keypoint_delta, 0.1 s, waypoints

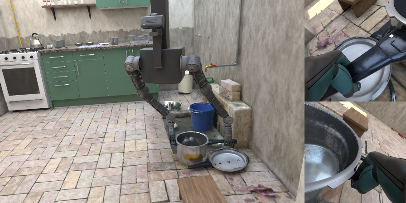R 137 1010 1810, 4 100 3, -9 3 -100, 0, tips 14 39 123, 18 47 123, 6 45 63, -10 43 56. L 585 1030 1739, -2 96 27, 10 -27 96, 0, tips 15 -32 121, 20 -47 123, 5 -43 119, -12 -47 122. Base. Camera 1164, -2 32 95, 100 6 0

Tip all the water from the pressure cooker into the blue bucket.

R498499499501501501501501501t510542474i508468476m500500501r500500500 L499497499500500499499500499t504465484i498522488m500500500r500500500 B500500500
